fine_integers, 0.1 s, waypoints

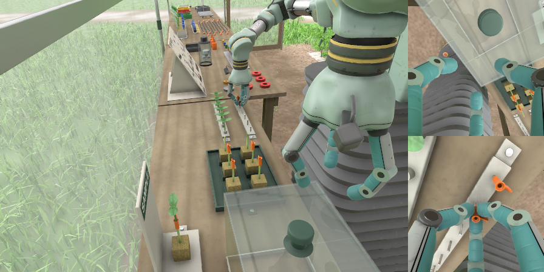R 320 -428 39, 0 0 -100, -100 -1 0, 6, tips 0 -11 146, 9 5 146, -10 5 147. L 346 333 289, 0 0 -100, 100 1 0, 54, tips 0 35 147, 30 -18 147, -31 -17 147. Base. Camera 520 596 539, -3 -84 -54, -99 8 -7
32018,-42850,3900,-22333,22087,-34,562,0,-1108,14626,915,486,14640,-960,535,14680,34601,33316,28903,-22081,-22342,-19,5388,0,3473,14681,3009,-1765,14691,-3076,-1712,14700,0,0,0

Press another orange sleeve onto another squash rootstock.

32017,-42675,5268,-22331,22084,-32,0,0,-724,14403,342,232,14327,-428,264,14430,34593,33361,28893,-22138,-22246,16,5435,0,3491,14687,2996,-1769,14697,-3159,-1779,14644,32,19,-2
